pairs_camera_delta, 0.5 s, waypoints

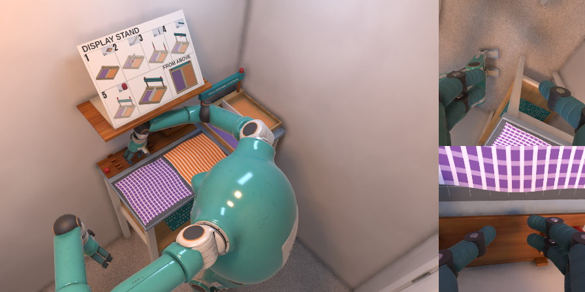R -390 54 1484, -32 58 75, -65 44 -62, 34, tips 0 -27 146, 12 25 147, -12 25 146. L -418 380 1098, 7 64 77, -90 -29 32, 60, tips 0 39 146, 12 -38 146, -12 -38 146. Base. Camera 1270, 8 -63 -77

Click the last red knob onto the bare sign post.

R: position x=-110 y=+24 z=-36 rotation rx=+9.7 ry=-7.9 rz=-10.7 grip=+1 thumb thumb_x=+0 thumb_y=-1 thumb_z=+0 index index_x=+0 index_y=+0 index_z=+0 middle middle_x=+0 middle_y=+1 middle_z=+0 | L: position x=+0 y=+0 z=+0 rotation rx=+0.1 ry=+0.0 rz=+0.0 grip=+1 thumb thumb_x=+0 thumb_y=+0 thumb_z=+0 index index_x=+0 index_y=+0 index_z=+0 middle middle_x=+0 middle_y=+0 middle_z=+0 | base forward=+0 left=+0 turn_left=+0.0
